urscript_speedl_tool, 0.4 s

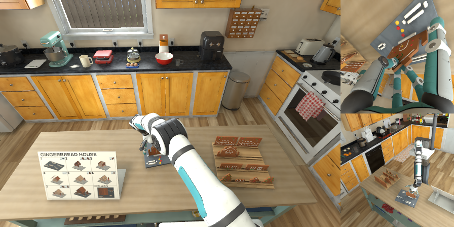R -79 876 645, 40 91 9, -19 -2 98, 3, tips 0 -9 146, 100 -32 140, 6 8 147, -6 8 146, -90 -29 145. Base. Camera 1876, 0 68 73, 100 0 0

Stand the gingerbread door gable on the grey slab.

speedl(in_tool([0.008, 0.000, 0.022, 0.00, 0.00, 0.00]), a=5)
rq_move(228)
set_thumb([0.000, 0.000, 0.000])
set_index([0.000, 0.000, 0.000])
set_middle([0.000, 0.000, 0.000])
set_ring([0.000, 0.000, 0.000])
set_little([0.000, 0.000, 0.000])
set_base([0.000, 0.000, 0.000])
